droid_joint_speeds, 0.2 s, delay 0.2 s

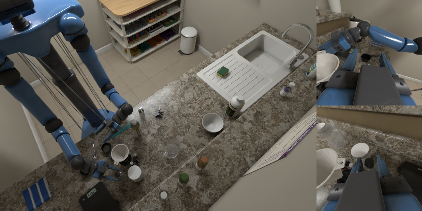R joints -5 35 66 40 -50 -47, 785 -37 149, 68 57 -46, 64 -77 1, 44. L joints 1 18 97 77 -86 -63, 568 4 240, 16 -97 -18, -99 -17 0, 66. Torso joints 761. Base. Camera 1103 79 1215, -43 28 -86, 61 79 -4

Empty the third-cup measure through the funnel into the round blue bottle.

[0.04, -0.09, 0.20, -0.02, -0.11, 0.05, 0.53, 0.00, 0.00, 0.01, 0.00, 0.00, 0.01, 0.30, 0.000, 0.000, 0.000, 0.00]
